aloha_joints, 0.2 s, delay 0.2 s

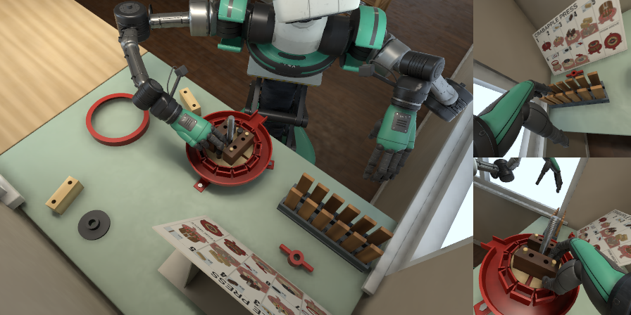R joints 110 77 -86 108 136 -62 -33, 483 -191 112, -17 36 -92, 48 84 24, 38, tips 15 20 124, 24 73 125, 6 73 125, -10 42 56, -22 42 51. L joints 102 51 -44 110 72 -105 42, 531 202 240, 0 -1 -100, -100 10 -1, 96, tips 15 12 123, 21 -106 124, 4 -106 125, -13 -107 122, -28 -104 102. Torso joints 131. Base. Camera 975 -90 895, -50 -3 -87, -16 99 6
[1.777, 0.892, -0.777, 1.926, 1.259, -1.835, 0.739, 1.00, 0.015, 0.012, 0.123, 0.021, -0.106, 0.124, 0.004, -0.106, 0.125, -0.013, -0.107, 0.122, -0.028, -0.104, 0.102, 1.917, 1.342, -1.502, 1.882, 2.373, -1.083, -0.581, 0.40, 0.015, 0.020, 0.124, 0.024, 0.073, 0.125, 0.006, 0.073, 0.125, -0.010, 0.042, 0.056, -0.022, 0.042, 0.051, 0.131, 0.000, 0.000, 0.000]

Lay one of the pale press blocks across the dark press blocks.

[1.777, 0.892, -0.776, 1.927, 1.259, -1.835, 0.739, 1.00, 0.015, 0.012, 0.123, 0.021, -0.106, 0.124, 0.004, -0.106, 0.125, -0.013, -0.107, 0.122, -0.028, -0.104, 0.102, 1.970, 1.366, -1.429, 1.882, 2.408, -1.257, -0.599, 0.49, 0.015, 0.016, 0.124, 0.024, 0.077, 0.125, 0.006, 0.078, 0.125, -0.010, 0.041, 0.063, -0.022, 0.041, 0.055, 0.131, 0.000, 0.000, 0.000]
